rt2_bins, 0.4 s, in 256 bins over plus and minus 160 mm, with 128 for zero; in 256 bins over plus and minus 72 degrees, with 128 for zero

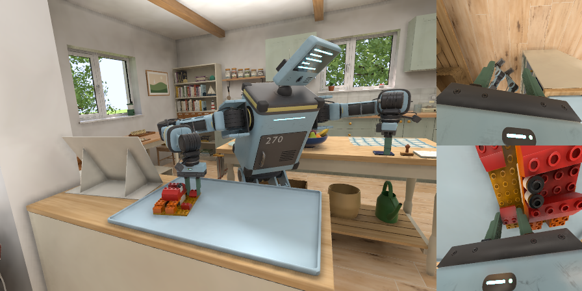R 256 -501 34, 0 0 -100, -45 -89 0, 31. L 409 320 152, 1 1 -100, 57 -82 0, 60. Base. Camera 1125 -618 407, -95 25 -21, 27 96 -5

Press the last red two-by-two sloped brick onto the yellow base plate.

0 128 129 123 128 128 128 255 128 128 128 128 128 128 117 128 128 128
